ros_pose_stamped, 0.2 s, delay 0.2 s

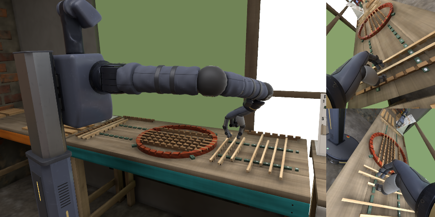R 449 -499 915, 0 0 -100, 0 100 0, 24, tips 15 27 124, 23 67 126, 6 67 126, -10 40 66, -21 39 59. L 456 432 847, 0 -1 -100, -24 97 -1, 24, tips 15 -28 124, 24 -66 125, 6 -66 125, -10 -40 66, -21 -39 60. Base. Camera -452 -877 1269, 74 63 -23, 64 -77 -4
right_pose: {position: {x: 0.4494, y: -0.4991, z: 0.9150}, orientation: {x: 0.000, y: 1.000, z: 0.000, w: 0.000}}
right_gripper: {position: 0.0245}
right_thumb: {thumb_x: 0.0147, thumb_y: 0.0271, thumb_z: 0.1245}
right_index: {index_x: 0.0231, index_y: 0.0666, index_z: 0.1257}
right_middle: {middle_x: 0.0059, middle_y: 0.0665, middle_z: 0.1257}
right_ring: {ring_x: -0.0101, ring_y: 0.0403, ring_z: 0.0657}
right_little: {little_x: -0.0212, little_y: 0.0386, little_z: 0.0593}
left_pose: {position: {x: 0.4560, y: 0.4317, z: 0.8474}, orientation: {x: -0.119, y: 0.993, z: -0.006, w: 0.001}}
left_gripper: {position: 0.0237}
left_thumb: {thumb_x: 0.0148, thumb_y: -0.0277, thumb_z: 0.1244}
left_index: {index_x: 0.0240, index_y: -0.0663, index_z: 0.1254}
left_middle: {middle_x: 0.0060, middle_y: -0.0665, middle_z: 0.1249}
left_ring: {ring_x: -0.0099, ring_y: -0.0400, ring_z: 0.0658}
left_little: {little_x: -0.0215, little_y: -0.0393, little_z: 0.0600}
base: {forward: 0.0000, left: 0.0000, turn_left: 0.000}

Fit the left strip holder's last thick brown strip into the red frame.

right_pose: {position: {x: 0.4495, y: -0.4991, z: 0.9148}, orientation: {x: 0.000, y: 1.000, z: 0.000, w: 0.000}}
right_gripper: {position: 0.0248}
right_thumb: {thumb_x: 0.0147, thumb_y: 0.0269, thumb_z: 0.1249}
right_index: {index_x: 0.0232, index_y: 0.0664, index_z: 0.1259}
right_middle: {middle_x: 0.0058, middle_y: 0.0669, middle_z: 0.1262}
right_ring: {ring_x: -0.0104, ring_y: 0.0404, ring_z: 0.0652}
right_little: {little_x: -0.0205, little_y: 0.0388, little_z: 0.0586}
left_pose: {position: {x: 0.4486, y: 0.4518, z: 0.8275}, orientation: {x: -0.086, y: 0.996, z: -0.002, w: -0.001}}
left_gripper: {position: 0.0233}
left_thumb: {thumb_x: 0.0149, thumb_y: -0.0276, thumb_z: 0.1244}
left_index: {index_x: 0.0240, index_y: -0.0664, index_z: 0.1254}
left_ring: {ring_x: -0.0097, ring_y: -0.0400, ring_z: 0.0652}
left_little: {little_x: -0.0212, little_y: -0.0394, little_z: 0.0600}
